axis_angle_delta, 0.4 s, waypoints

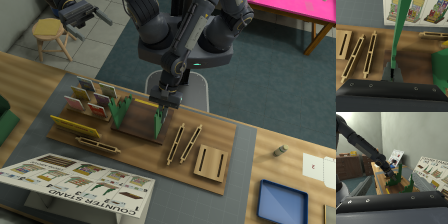R 300 -339 311, 62 78 -7, 79 -61 10, 110. L 522 -100 96, 51 -14 -85, -27 -96 0, 6. Base. Camera 914 -93 874, -48 2 -88, -4 100 5

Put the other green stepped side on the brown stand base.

right rotation: -0.71 -0.70 0.01 0.1
left position: 0.0 0.0 -1.6; rotation: -0.13 -0.99 0.03 0.1; gripper: 0.0
base: 0.0 0.0 0.0
